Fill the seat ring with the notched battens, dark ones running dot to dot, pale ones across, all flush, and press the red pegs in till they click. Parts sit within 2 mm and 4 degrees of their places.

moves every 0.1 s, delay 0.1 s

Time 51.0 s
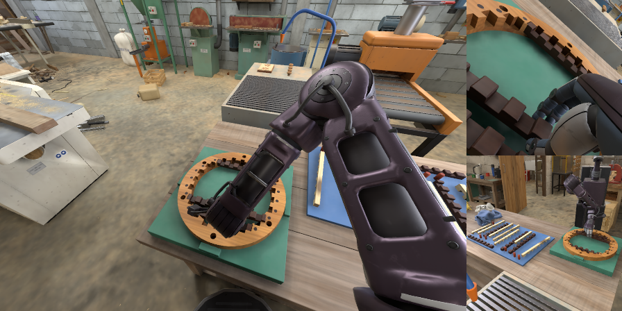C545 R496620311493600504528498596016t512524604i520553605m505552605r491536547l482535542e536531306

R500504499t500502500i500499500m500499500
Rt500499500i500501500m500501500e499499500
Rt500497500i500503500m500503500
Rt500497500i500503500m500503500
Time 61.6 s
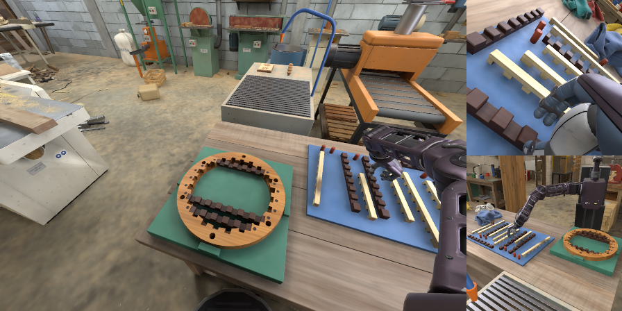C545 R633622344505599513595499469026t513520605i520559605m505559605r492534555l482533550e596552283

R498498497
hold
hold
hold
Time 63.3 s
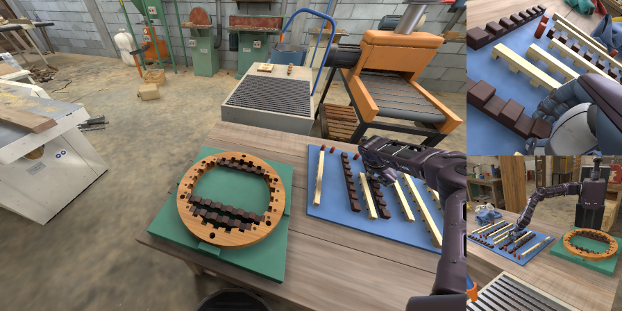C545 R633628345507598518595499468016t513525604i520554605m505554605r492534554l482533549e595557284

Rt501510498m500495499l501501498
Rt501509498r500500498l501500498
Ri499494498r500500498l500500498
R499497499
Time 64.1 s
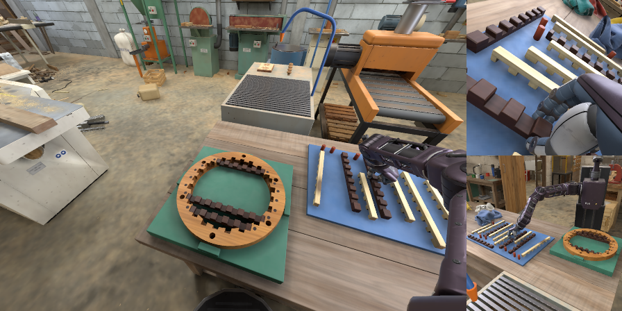C545 R633625345507598518595499468016t513525605i520553605m506554605r492534550l482533545e596555283

R499482500
R499485500
R499488499
R499493499m499495498r500501499l500501499
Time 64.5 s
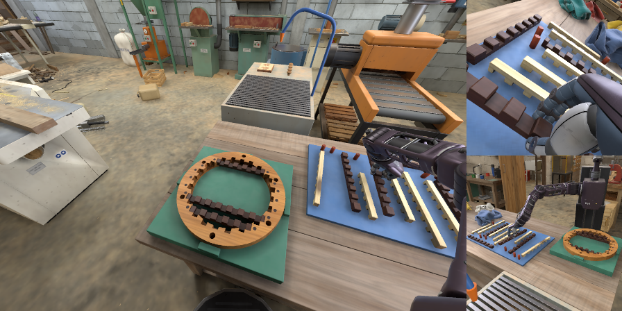C545 R633620345507598518595499468016t513525605i520553605m506554605r492535548l482534544e597552282

R499496499
hold
hold
hold
R492495502500498500500
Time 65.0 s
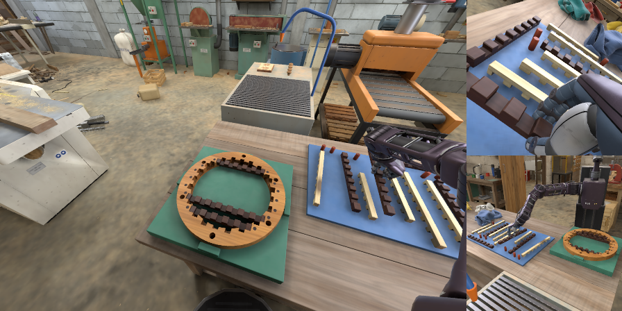C545 R633619345507598519595499468016t513525605i520553605m505554605r492535547l482535543e597552281

R484492505500495500500
R473490509500491500500
R464490511499487500500
R454490513499484500500
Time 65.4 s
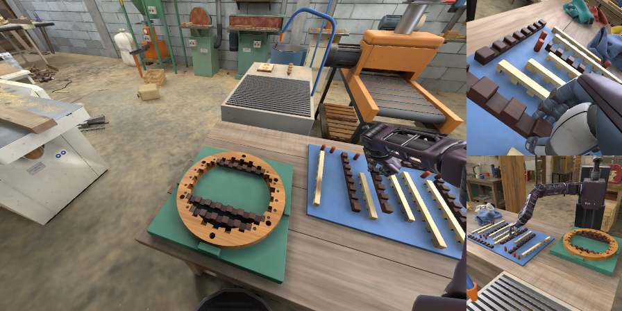C545 R626617348505598519597499476016t513525605i520553605m505554605r492535547l482535543e597550281

R447492513499482500500e495488504
R442493512499481501500
R440494510499480500500
R440495506499480500500
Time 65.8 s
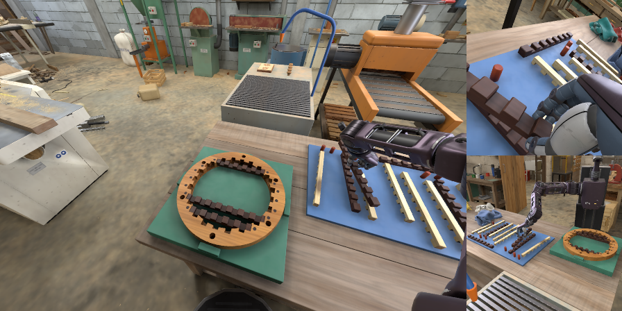C545 R605614353501598518600499501016t513525605i520553605m505554605r492535547l482535543e595546284

R440495503499480500500e492492507
R440495500499480500500e490492509
R440494498499480500500e489491509
R441494495499481500500e489493509
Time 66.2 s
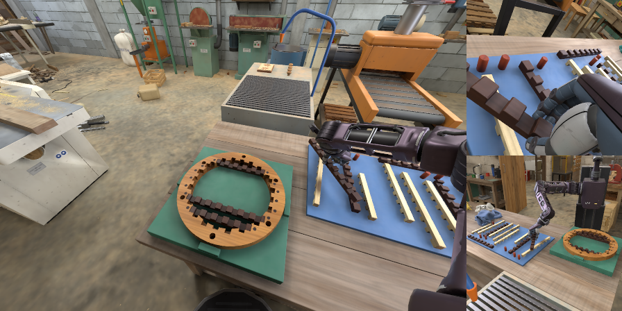C545 R582613355497599516596499528016t513525605i520553605m505554605r492535547l482535543e591543287

R441495492499481500500e487492510
R440495489499481500500e483488512
R440496487499482500500e479484513
R442495485499483500500e478486513
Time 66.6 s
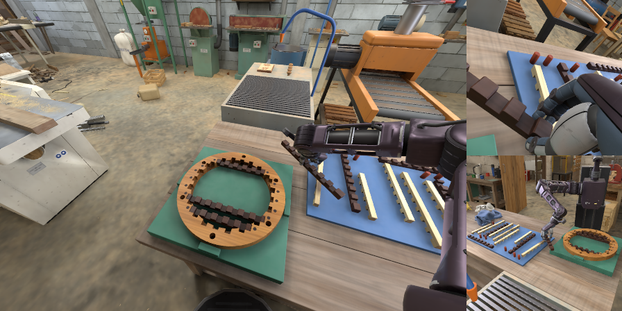C545 R559611352493599514586499551016t513525605i520553605m505554605r492535547l482535543e585539292

R442496483499482499500e477488513
R443496482499482499500e472484513
R443497480499483499500e470484513
R443497477499484500500e467487513
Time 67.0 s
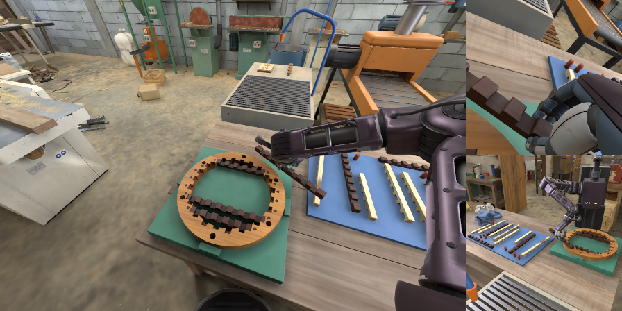C545 R536610345492599511571498570016t513525605i520553605m505554605r492535547l482535543e573533297

R444499476499484500500e463485512
R446500475499484500500e460487511
R446501473499484499500e461492510
R446502472500484499500e459495509
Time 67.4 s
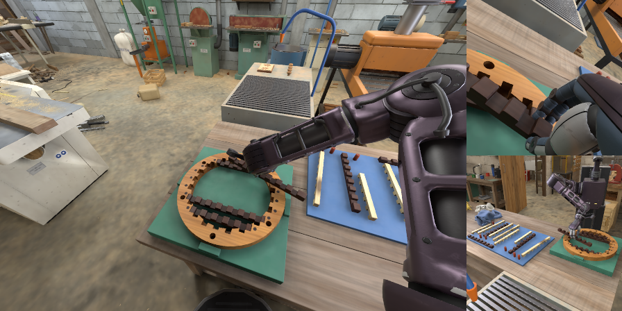C545 R515610336490599508555499584016t513525605i520553605m505554605r492535547l482535543e559528302

R448504472500485499500e457495508
R455504474500487500500e458493504
R462505477499490500500e465498503
R473505483499492500500e475502502
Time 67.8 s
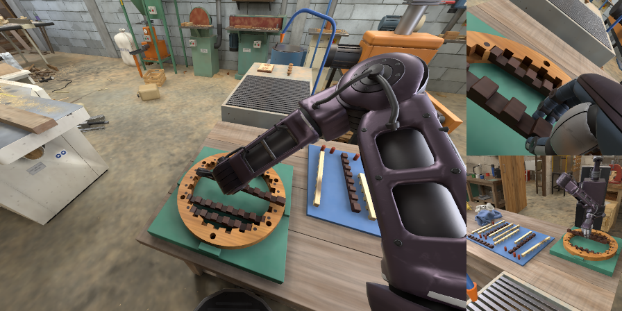C545 R496612326490599506537498593016t513525605i520553605m505554605r492535547l482535543e543527304

R481506488500495500500
R490504493500497500500
R496502497
hold
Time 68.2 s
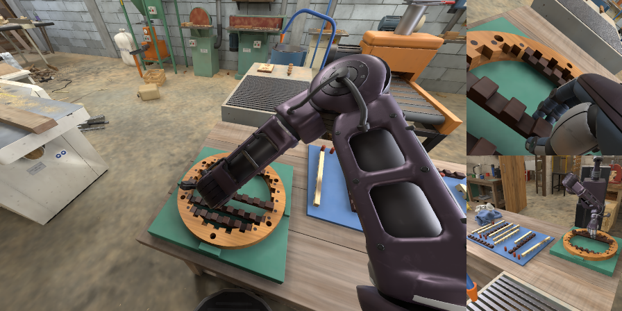C545 R490614322490599505531498595016t513525605i520553605m505554605r492535547l482535543e538528305

hold
hold
hold
hold
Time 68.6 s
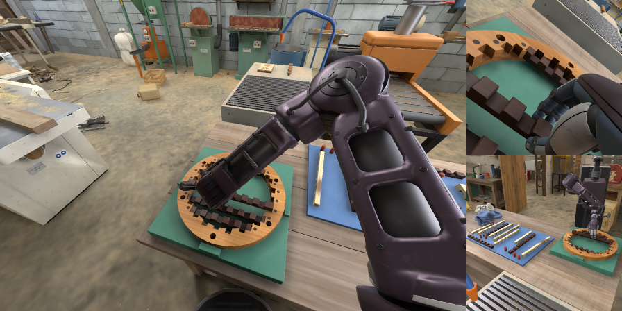C545 R490614322490599505531499595016t513525605i520553605m505554605r492535547l482535543e538528305

R500500499
hold
Ri499496499m500494497r499501499
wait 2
R499502500
R499504500499499499500
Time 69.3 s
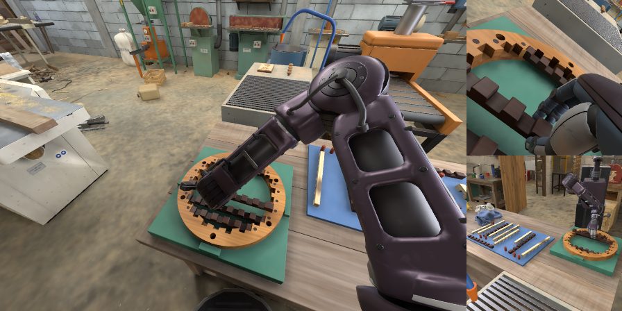C545 R490614322490599505531499595016t513525605i520554605m505553605r491536547l482535543e538529305

R499504500
R499502500
R499502499
R499502499
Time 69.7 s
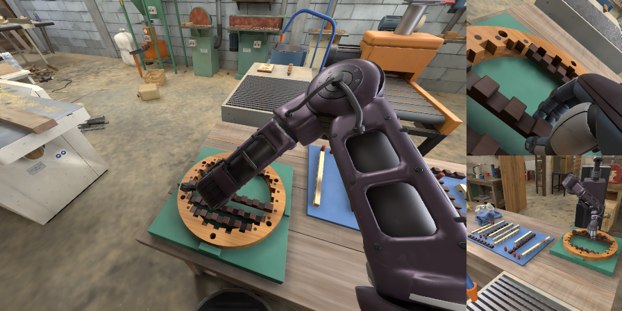C545 R490616322491599504531499595016t513525605i520554605m505553605r491536547l482535543e538530305

R499503499
R499503500
hold
hold
